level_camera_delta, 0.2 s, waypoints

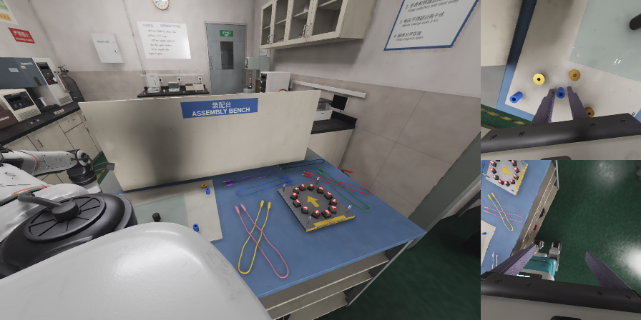R 311 50 -65, 0 100 0, 59 0 -81, 128. L -568 544 462, 0 100 1, 73 0 -68, 33. Base. Head 54 32. Camera 575, 0 53 85, 100 0 0

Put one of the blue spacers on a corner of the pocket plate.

R501500500 L500500501500501500467 B500500500 E497500
